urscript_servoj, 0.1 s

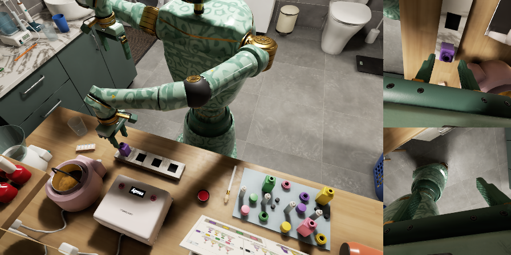R joints 147 74 -96 141 -100 130 -157, 289 -282 284, 0 0 -100, 0 -100 0, 110. L joints 107 -9 -101 57 132 -101 17, 547 -79 123, 1 1 -100, 98 20 1, 46. Torso joints 253. Base. Camera 792 431 805, -50 -36 -79, -54 84 -4
servoj([2.5587, 1.2910, -1.6817, 2.4532, -1.7401, 2.2653, -2.7319]) # right
rq_move(0) # right
servoj([1.8747, -0.1533, -1.7561, 0.9864, 2.3021, -1.7603, 0.2946]) # left
rq_move(149) # left
set_torso([0.253])
set_base([0.000, 0.000, 0.0000])

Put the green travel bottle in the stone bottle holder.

servoj([2.5572, 1.2902, -1.6817, 2.4550, -1.7394, 2.2629, -2.7286]) # right
servoj([1.9127, -0.0248, -1.7863, 1.1839, 2.3033, -1.7142, 0.3325]) # left
set_base([0.000, 0.000, -0.0001])
